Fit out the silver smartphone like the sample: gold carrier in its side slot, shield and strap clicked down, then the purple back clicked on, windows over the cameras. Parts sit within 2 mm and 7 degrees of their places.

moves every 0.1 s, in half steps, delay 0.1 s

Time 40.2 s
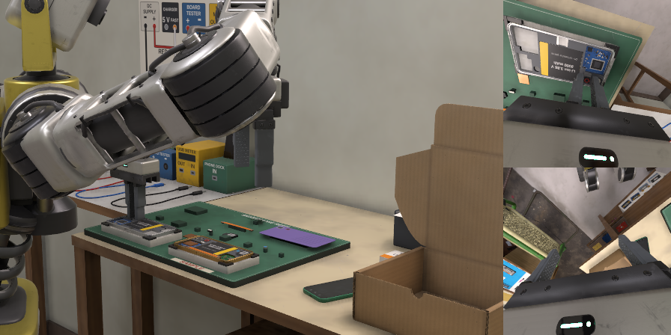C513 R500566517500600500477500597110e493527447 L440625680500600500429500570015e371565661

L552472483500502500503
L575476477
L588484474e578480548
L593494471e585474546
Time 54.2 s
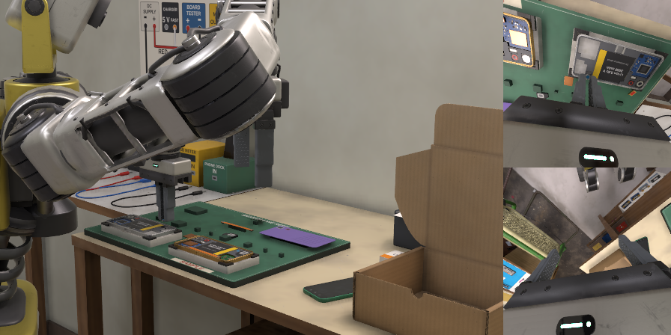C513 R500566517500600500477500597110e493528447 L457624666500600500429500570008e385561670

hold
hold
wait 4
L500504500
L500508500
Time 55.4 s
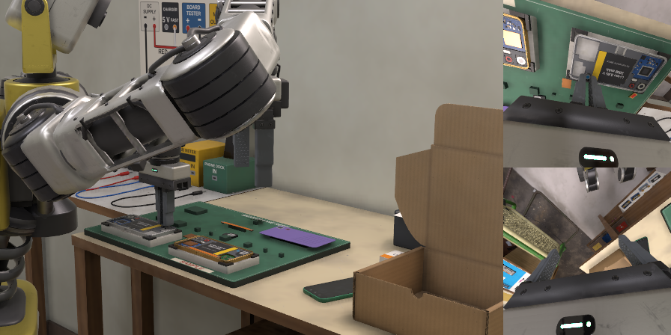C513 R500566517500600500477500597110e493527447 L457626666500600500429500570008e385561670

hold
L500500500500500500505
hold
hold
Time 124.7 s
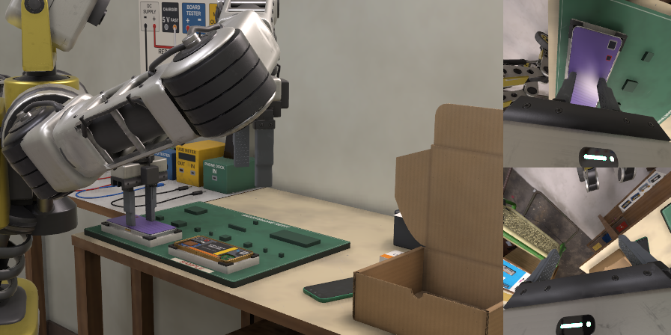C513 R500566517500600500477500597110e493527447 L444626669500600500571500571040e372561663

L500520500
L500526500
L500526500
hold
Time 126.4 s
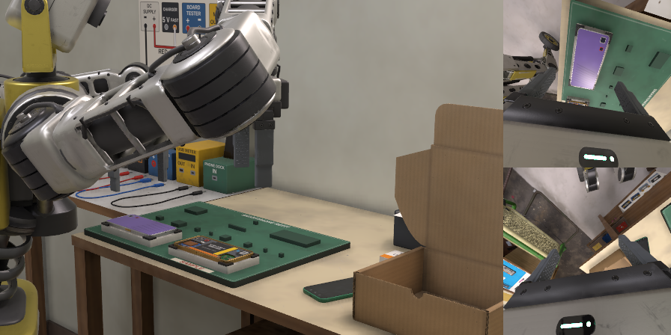C513 R500566517500600500477500597110e493527447 L444604668500600500571500570110e373562663

L500496500
hold
hold
hold
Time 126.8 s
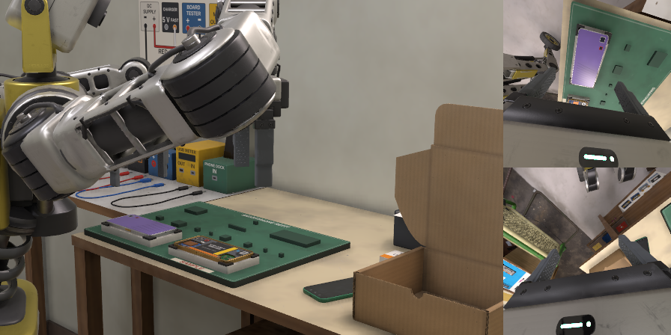C513 R500566517500600500477500597110e493527447 L444603668500600500571500570110e373562663

hold
hold
hold
hold
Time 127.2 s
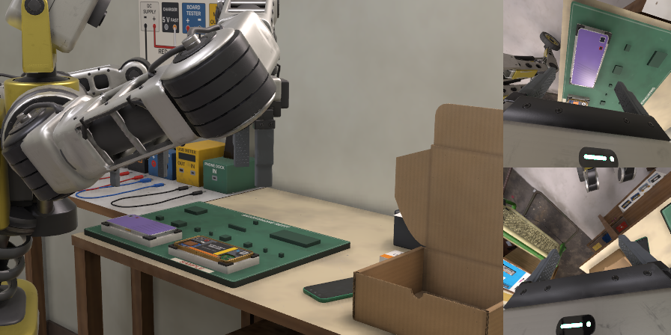C513 R500566517500600500477500597110e493527447 L444603668500600500571500570110e373562663

hold
hold
hold
hold
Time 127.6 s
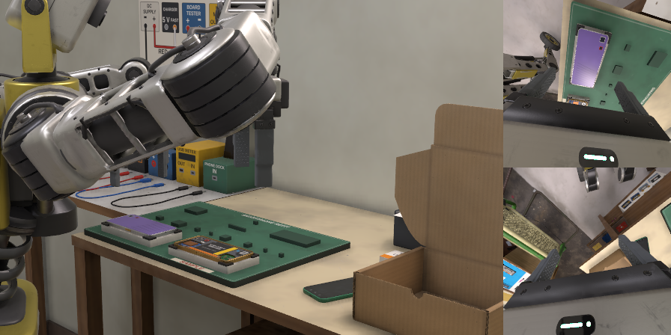C513 R500566517500600500477500597110e493527447 L444603668500600500571500570110e373562663

done
